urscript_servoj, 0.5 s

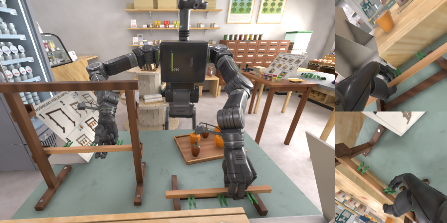R joints 70 55 -81 91 -137 34 40, 660 -291 155, 96 27 -1, 0 -4 -100, 46, tips 15 16 125, 24 77 126, 6 77 126, -10 40 66, -22 40 59. L joints 71 9 -60 39 34 -57 39, 723 142 66, 0 0 -100, -99 -12 0, 10, tips 15 -34 124, 24 -60 125, 6 -59 125, -10 -41 57, -22 -41 52. Torso joints 265. Base. Camera 1063 -20 491, -90 -7 -43, -8 100 -1
servoj([1.2158, 0.9663, -1.4152, 1.5929, -2.3982, 0.5868, 0.6967]) # right
rq_move(133) # right
set_thumb([0.015, 0.016, 0.125]) # right
set_index([0.024, 0.077, 0.126]) # right
set_middle([0.006, 0.077, 0.126]) # right
set_ring([-0.010, 0.040, 0.066]) # right
set_little([-0.022, 0.040, 0.059]) # right
servoj([1.2411, 0.1535, -1.0515, 0.6725, 0.5989, -0.9891, 0.6774]) # left
rq_move(228) # left
set_thumb([0.015, -0.034, 0.124]) # left
set_index([0.024, -0.060, 0.125]) # left
set_middle([0.006, -0.059, 0.125]) # left
set_ring([-0.010, -0.041, 0.057]) # left
set_little([-0.022, -0.041, 0.052]) # left
set_torso([0.265])
set_base([0.000, 0.000, 0.0000])

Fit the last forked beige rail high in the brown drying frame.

servoj([1.1852, 1.2173, -1.4194, 1.9137, -2.3305, 0.5842, 0.6236]) # right
rq_move(132) # right
set_index([0.024, 0.078, 0.126]) # right
servoj([1.2228, 0.3374, -1.0235, 1.1010, 0.7611, -1.1528, 0.4951]) # left
rq_move(255) # left
set_thumb([0.018, -0.061, 0.114]) # left
set_index([0.022, -0.048, 0.120]) # left
set_middle([0.005, -0.046, 0.119]) # left
set_ring([-0.010, -0.043, 0.056]) # left
set_little([-0.021, -0.041, 0.051]) # left
set_torso([0.266])
set_base([0.000, 0.000, 0.0001])
